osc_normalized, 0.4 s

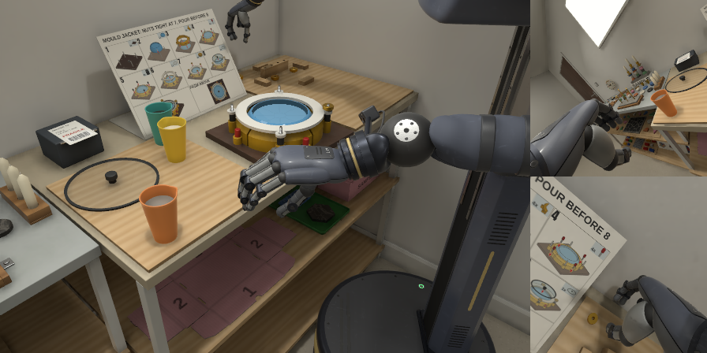R 603 -600 965, 0 1 -100, 84 -54 -1, 40, tips 15 19 124, 23 74 125, 7 74 125, -10 40 66, -21 39 60. L 374 354 999, 50 7 -87, -86 -11 -50, 44, tips 15 -18 124, 21 -76 125, 4 -77 125, -12 -77 121, -27 -78 109. Base. Camera 302 863 1396, 12 -82 -56, -99 -14 -1

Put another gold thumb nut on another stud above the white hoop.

[0.038, -0.029, 0.001, 0.000, 0.000, 0.000, 0.16, 0.000, 0.000, 0.000, 0.000, 0.000, 0.000, 0.000, 0.000, 0.000, 0.000, 0.000, 0.000, 0.000, 0.000, 0.000, 0.000, 0.000, 0.000, 0.000, 0.000, 0.000, 0.09, 0.000, 0.000, 0.000, 0.000, 0.000, 0.000, 0.000, 0.000, 0.000, 0.000, 0.000, 0.000, 0.000, 0.000, 0.000, 0.000, 0.000, 0.000]
